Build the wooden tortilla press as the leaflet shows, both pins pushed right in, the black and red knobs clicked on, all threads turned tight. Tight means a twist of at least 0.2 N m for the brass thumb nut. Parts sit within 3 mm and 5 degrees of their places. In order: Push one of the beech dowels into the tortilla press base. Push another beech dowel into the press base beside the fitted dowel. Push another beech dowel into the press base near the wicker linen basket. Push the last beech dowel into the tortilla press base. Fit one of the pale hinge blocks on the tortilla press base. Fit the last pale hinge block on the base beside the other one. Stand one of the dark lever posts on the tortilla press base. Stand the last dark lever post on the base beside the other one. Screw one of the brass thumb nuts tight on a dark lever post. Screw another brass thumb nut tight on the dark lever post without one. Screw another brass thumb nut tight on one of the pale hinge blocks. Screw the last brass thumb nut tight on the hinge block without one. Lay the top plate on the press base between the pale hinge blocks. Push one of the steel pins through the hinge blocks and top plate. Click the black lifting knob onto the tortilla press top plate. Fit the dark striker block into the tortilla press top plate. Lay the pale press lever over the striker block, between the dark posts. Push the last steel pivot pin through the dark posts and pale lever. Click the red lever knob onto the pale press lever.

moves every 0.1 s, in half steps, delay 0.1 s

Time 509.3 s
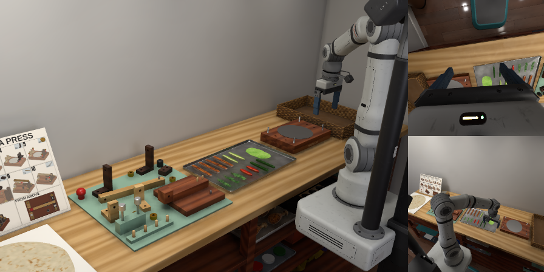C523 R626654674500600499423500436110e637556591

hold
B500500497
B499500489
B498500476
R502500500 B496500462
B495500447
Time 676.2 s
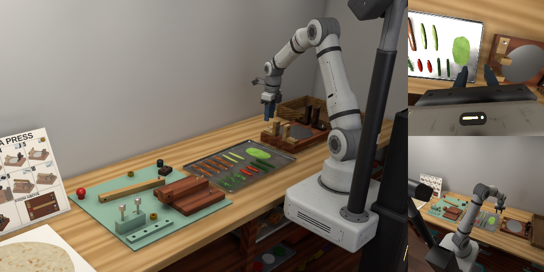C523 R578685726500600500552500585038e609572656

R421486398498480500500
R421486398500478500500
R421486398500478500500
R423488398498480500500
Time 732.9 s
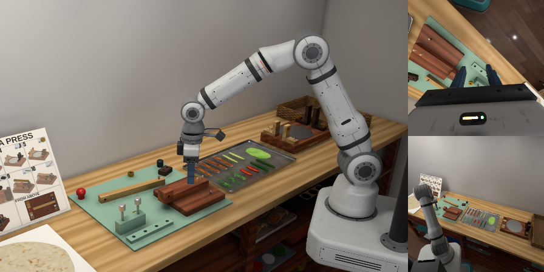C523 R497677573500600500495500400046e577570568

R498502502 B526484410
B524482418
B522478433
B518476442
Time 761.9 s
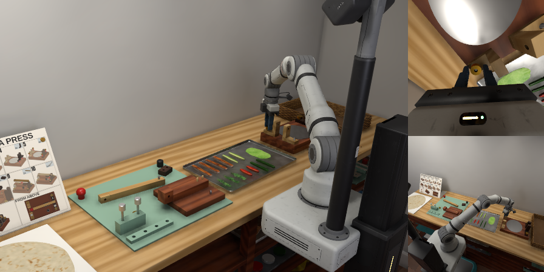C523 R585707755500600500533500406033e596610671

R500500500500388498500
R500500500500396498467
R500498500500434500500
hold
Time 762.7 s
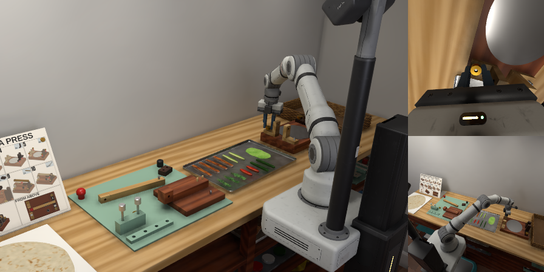C523 R585707755500600500589500454025e596610670

R500498500500608502500
R500498500500612502500
R500498500502612502500
R500498500502612502500
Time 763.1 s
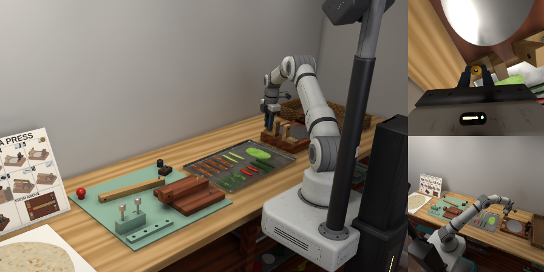C523 R585707755500600500529500404025e596610671

R500498500502614502500
R500498500502614502500
R500498500502612502500
R500498500500612502500
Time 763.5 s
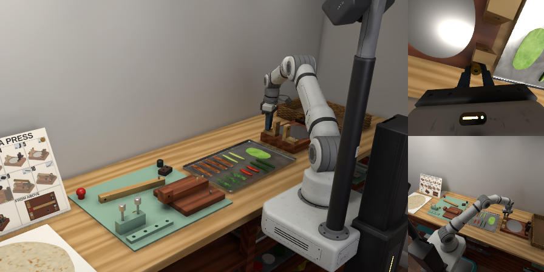C523 R585707755500600500448500415025e596610671

R500498500500614502500
R500498500500614502500
R500498500500612502500
R500498500500612502500
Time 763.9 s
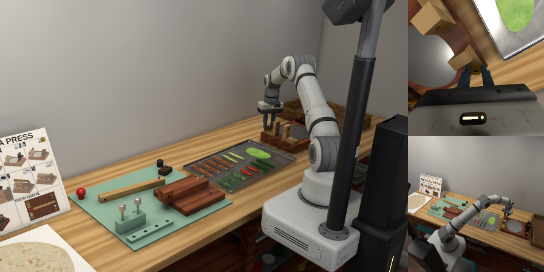C523 R585707755500600500401500483025e596610671

R500500500500614502500
R500500500502614502500
R500500500502612502500
R500500500502612502500
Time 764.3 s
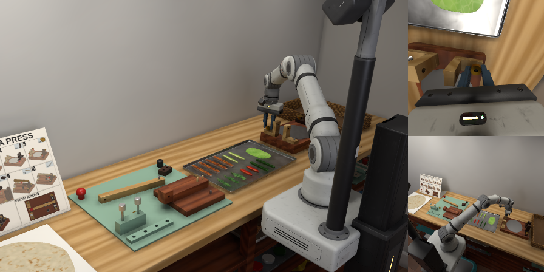C523 R585707755501600500422500562025e596610671

R500498500502614502500
R500498500502614502500
R500498500502612502500
R500498500502612502500
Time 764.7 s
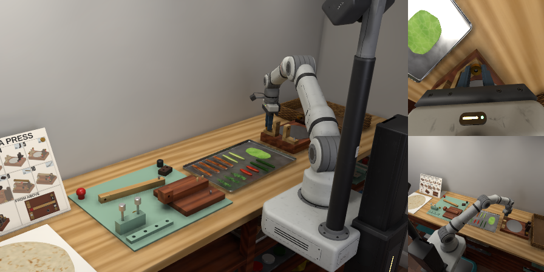C523 R585707755501600500495500600025e596610671

R500498500502612502500
R500498500502614502500
R500498500502614502500
R500498500502606500500
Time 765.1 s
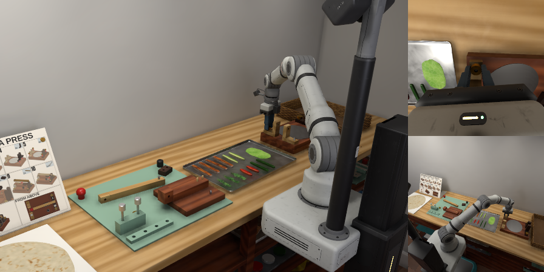C523 R585707755500600500571500570025e596610671

R500498500502566500500
hold
hold
hold
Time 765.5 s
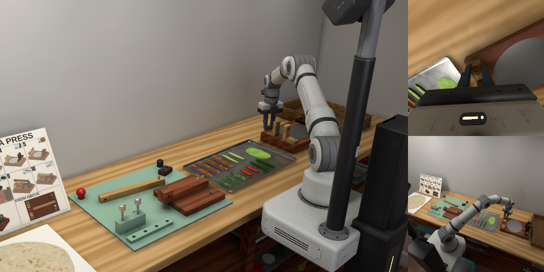C523 R585707755500600500593500537025e596610671

hold
hold
hold
hold
R500496500500500500510
R500496500500500500508
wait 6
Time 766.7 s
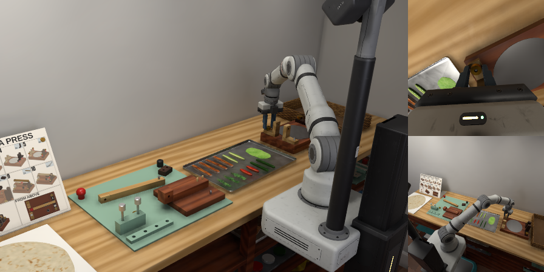C523 R585707755500600500593500537033e597610671

R500502500500474500500
R500502498500428500500
R500500498500396498500
R500498500500386498500
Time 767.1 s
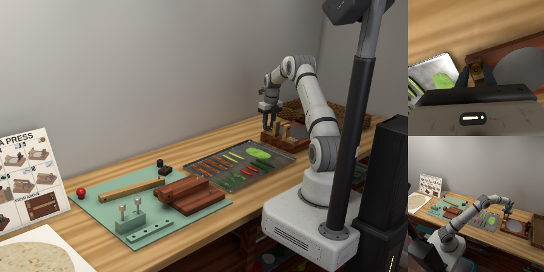C523 R585707755500600500581500559033e596610671

R500500500500384500500
R502500500500384500500
R502500500500384498500
R500500498500384498500
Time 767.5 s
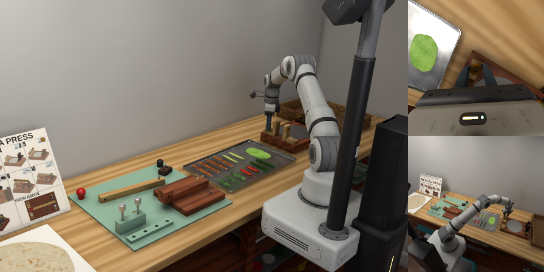C523 R585707755500600501508499600033e597610670

R500500498500384500500
R500500500500382500500
R500500500500382498500
R500500500500384498500
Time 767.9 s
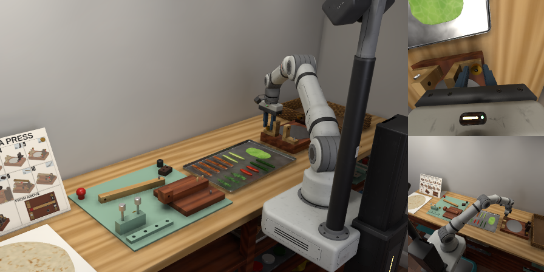C523 R585707755500600501429499570033e597609670

R500498500500384498500
R502498500500384498500
R500500500498384498500
R500500500498384498500
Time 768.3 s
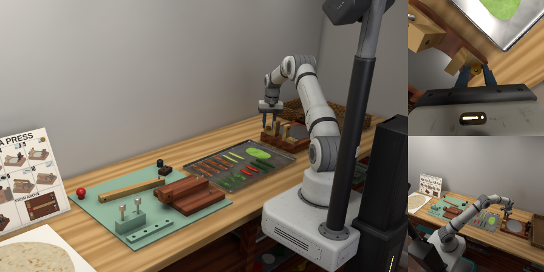C523 R585707755500600501400500490033e597609670

R500500500500384500500
R500498500500384500500
R500498498500410500467
R500500500500456500500
